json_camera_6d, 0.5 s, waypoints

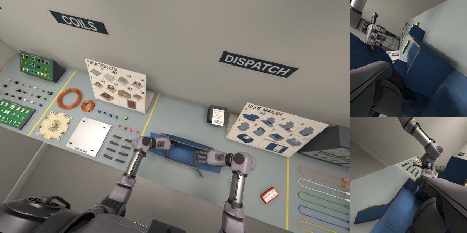R 184 262 768, -18 37 91, -96 -26 -9, 96, tips 15 -37 107, 29 133 104, 5 133 105, -19 133 102, -45 125 82. L -35 173 887, 33 -5 94, -93 -19 32, 0, tips 15 -42 123, 21 -54 125, 5 -55 124, -12 -43 56, -28 -40 51. Base. Camera 1788, 0 -36 -93
{"right": {"position": [0.184, 0.262, 0.768], "rotation": [-0.204, 0.893, -0.402, -0.962, -0.259, -0.087], "gripper": 0.096, "thumb": [0.015, -0.037, 0.107], "index": [0.029, 0.133, 0.104], "middle": [0.005, 0.133, 0.105], "ring": [-0.019, 0.133, 0.102], "little": [-0.045, 0.125, 0.082]}, "left": {"position": [-0.035, 0.173, 0.887], "rotation": [-0.161, 0.981, 0.109, -0.929, -0.188, 0.319], "gripper": 0.000, "thumb": [0.015, -0.042, 0.123], "index": [0.021, -0.054, 0.125], "middle": [0.005, -0.055, 0.124], "ring": [-0.012, -0.043, 0.056], "little": [-0.028, -0.040, 0.051]}, "base": [0.000, 0.000, 0.000]}

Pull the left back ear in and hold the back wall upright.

{"right": {"position": [0.201, 0.208, 0.787], "rotation": [-0.194, 0.895, -0.401, -0.964, -0.249, -0.091], "gripper": 0.096, "thumb": [0.015, -0.038, 0.106], "index": [0.029, 0.133, 0.104], "middle": [0.005, 0.133, 0.105], "ring": [-0.019, 0.133, 0.102], "little": [-0.045, 0.125, 0.081]}, "left": {"position": [-0.035, 0.172, 0.890], "rotation": [-0.160, 0.982, 0.103, -0.930, -0.185, 0.318], "gripper": 0.000, "thumb": [0.021, -0.072, 0.108], "index": [0.020, -0.037, 0.117], "middle": [0.005, -0.039, 0.115], "ring": [-0.012, -0.043, 0.056], "little": [-0.028, -0.040, 0.051]}, "base": [0.000, 0.000, 0.000]}
